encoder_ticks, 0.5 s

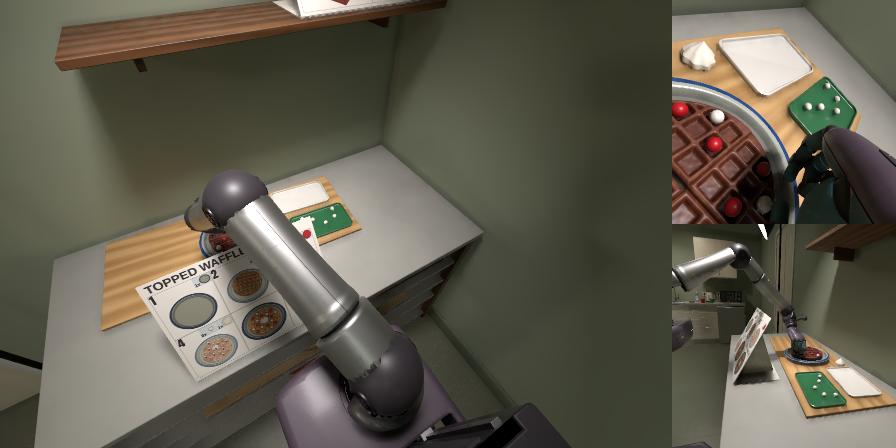R joints -19 64 1 68 -43 62 123, 645 85 58, 0 0 -100, 21 -98 0, 9, tips 18 30 107, 18 64 108, 7 43 74, -10 40 65, -21 39 59. Torso joints 746. Base. Camera 11 118 807, 56 -32 -76, -49 -87 0
1833,2772,2057,2816,1556,2756,3445,9,18,30,107,18,64,108,7,43,74,-10,40,65,-21,39,59,746,0,0,2048

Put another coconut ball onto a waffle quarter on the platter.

1941,2716,2022,2916,1551,2685,3430,9,18,29,107,17,63,108,7,43,74,-10,40,66,-21,39,58,746,0,0,2048
